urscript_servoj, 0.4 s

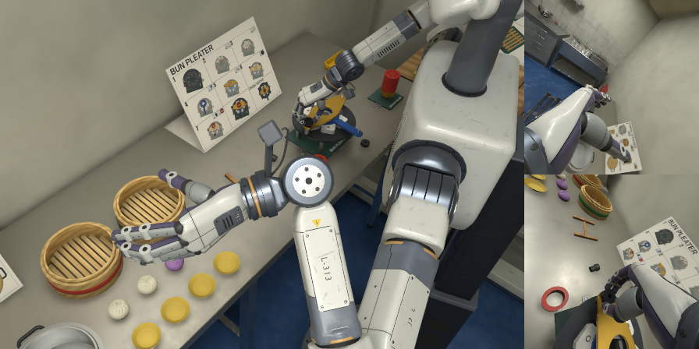R joints 36 86 -80 111 53 -15 18, 401 -384 133, 0 0 -100, 89 45 0, 22, tips 15 28 124, 24 64 125, 6 65 125, -10 42 56, -22 41 51. L joints -2 74 46 140 36 -96 135, 438 474 667, 97 -4 -22, -3 -100 4, 96, tips 15 12 123, 21 -106 124, 4 -106 125, -13 -107 122, -28 -104 102. Torso joints 888. Base. Camera 158 839 1220, 20 -64 -74, -94 -35 4
servoj([0.6272, 1.4951, -1.3923, 1.9365, 0.9248, -0.2670, 0.3227]) # right
rq_move(198) # right
set_thumb([0.015, 0.028, 0.124]) # right
set_index([0.024, 0.064, 0.125]) # right
set_middle([0.006, 0.065, 0.125]) # right
set_ring([-0.010, 0.042, 0.056]) # right
set_little([-0.022, 0.041, 0.051]) # right
servoj([-0.0333, 1.2921, 0.8009, 2.4433, 0.6247, -1.6742, 2.3526]) # left
rq_move(0) # left
set_thumb([0.015, 0.012, 0.123]) # left
set_index([0.021, -0.106, 0.124]) # left
set_middle([0.004, -0.106, 0.125]) # left
set_ring([-0.013, -0.107, 0.122]) # left
set_little([-0.028, -0.104, 0.102]) # left
set_torso([0.888])
set_base([0.000, 0.000, 0.0000])

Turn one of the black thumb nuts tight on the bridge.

servoj([0.4785, 1.4805, -1.2689, 2.0344, 0.3013, -0.4988, 1.1872]) # right
rq_move(237) # right
set_thumb([0.016, 0.042, 0.120]) # right
set_index([0.022, 0.056, 0.123]) # right
set_middle([0.006, 0.058, 0.122]) # right
set_little([-0.021, 0.041, 0.051]) # right
set_base([0.000, 0.000, -0.0002])
